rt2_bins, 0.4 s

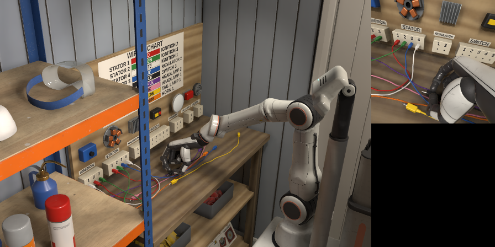R 607 40 9, 6 42 -91, 99 -14 1, 0, tips 22 53 154, 29 80 157, 9 63 91, -14 59 81, -31 59 73. Base. Camera -291 1284 1011, 50 -74 -45, -83 -56 1

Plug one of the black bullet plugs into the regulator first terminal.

0 128 128 137 128 128 128 255 128 128 128 128 128 128 128 128 128 128 128 128 128 128 128 128 128 128
